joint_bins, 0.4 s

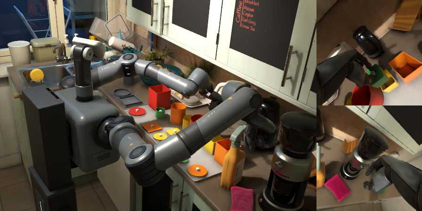R joints 102 132 -80 99 -89 81 -158, 402 -551 1215, 0 0 -100, 82 -57 0, 8, tips 17 29 123, 25 63 125, 6 44 75, -13 41 66. L joints 105 21 -81 81 70 -73 75, 605 -182 1095, 0 -1 -100, -98 21 0, 1, tips 16 -34 123, 25 -59 124, 6 -44 66, -14 -43 58. Torso joints 635. Base. Camera -444 -1088 1826, 55 70 -45, 80 -60 4

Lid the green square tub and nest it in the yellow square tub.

128 128 128 128 128 128 128 20 128 128 128 128 128 128 128 128 128 128 128 128 121 123 122 128 119 133 135 1 127 128 128 128 128 128 128 128 128 128 128 128 128 128 128 128
